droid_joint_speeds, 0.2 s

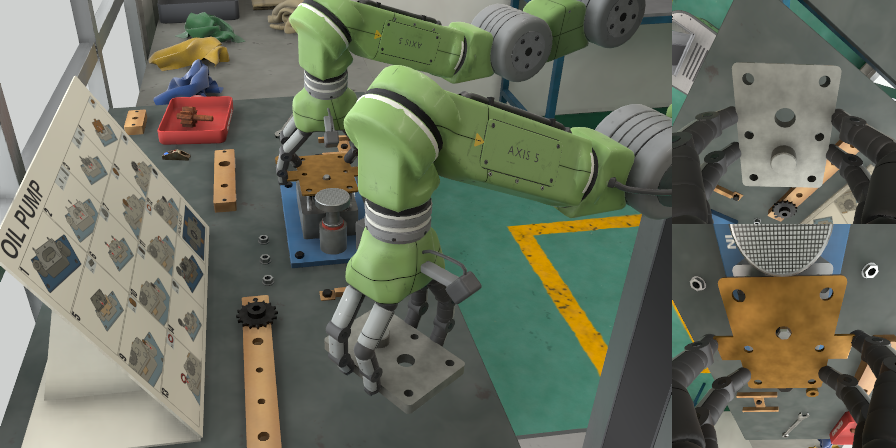R joints -19 -13 82 42 99 154 127, 490 -122 95, 0 -27 -96, 100 1 0, 114, tips 18 -65 147, 18 65 147, -18 41 147, -18 -41 147. L joints 16 -21 87 49 67 -155 -94, 467 307 108, 0 0 -100, 82 57 0, 78, tips 19 47 147, 18 -46 147, -18 -46 147, -18 47 147. Torso joints 827. Base. Camera 584 834 606, -10 -84 -54, -99 12 -2

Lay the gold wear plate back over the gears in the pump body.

[0.00, 0.02, -0.13, 0.07, 0.08, -0.08, 0.08, 0.21, 0.000, 0.000, 0.000, 0.000, 0.000, 0.000, 0.000, 0.000, 0.000, 0.000, 0.000, 0.000, 0.00, 0.00, 0.00, 0.00, 0.00, 0.00, 0.00, 0.50, 0.000, 0.000, 0.000, 0.000, 0.000, 0.000, 0.000, 0.000, 0.000, 0.000, 0.000, 0.000, 0.000, 0.000, 0.000, 0.00]
